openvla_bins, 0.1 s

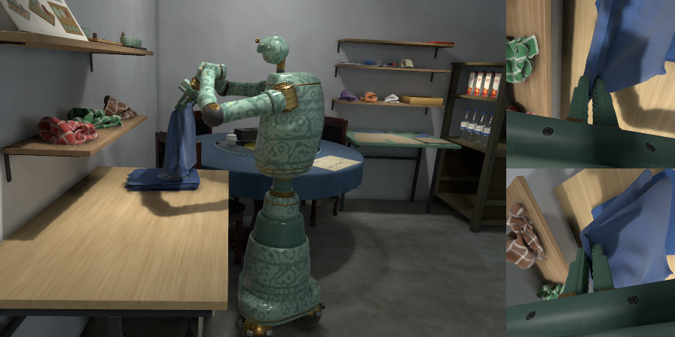R -311 -331 1956, -66 71 24, 75 66 10, 7. L -335 -274 1735, -65 71 26, 75 65 11, 7. Base. Camera 1397, 5 -96 -26

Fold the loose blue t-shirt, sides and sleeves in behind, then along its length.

132 125 126 128 133 129 13 128 124 126 128 132 129 12 128 128 128
